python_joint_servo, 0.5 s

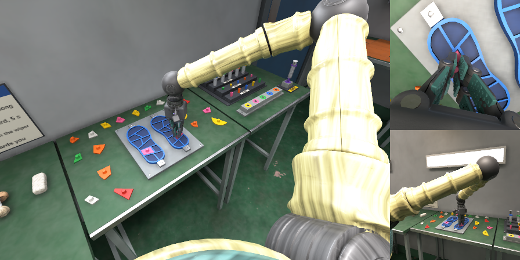R joints 127 50 37 114 -76 -61 -87, 670 -310 906, -1 1 -100, 70 72 0, 7. Torso joints 629. Base. Camera 120 -46 1482, 61 -39 -69, -54 -84 0
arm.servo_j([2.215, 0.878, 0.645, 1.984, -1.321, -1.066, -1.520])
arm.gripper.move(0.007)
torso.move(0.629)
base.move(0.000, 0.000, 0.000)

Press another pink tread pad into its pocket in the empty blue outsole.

arm.servo_j([2.182, 0.871, 0.642, 1.975, -1.338, -1.042, -1.499])
arm.gripper.move(0.000)
torso.move(0.627)
base.move(0.000, 0.000, -0.001)
